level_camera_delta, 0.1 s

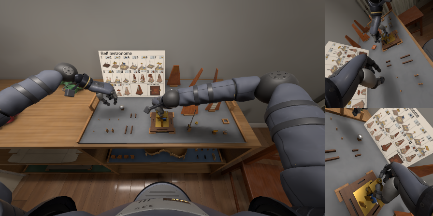R -25 512 395, 1 100 0, -50 0 87, 9, tips 17 29 106, 18 64 108, 7 43 74, -10 40 66, -21 40 59. L -272 444 406, 0 100 0, -96 0 -26, 7, tips 15 -31 124, 15 -63 125, 6 -44 74, -10 -40 66, -21 -39 60. Base. Head 0 50. Camera 1410, 0 77 64, 100 0 0

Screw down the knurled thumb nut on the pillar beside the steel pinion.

R499500501499459501499i500499500m500500499r500500500l500500499 L500500500500500500499t500500500i500499500m500500500r500500500l500499499 B500500500 E501500
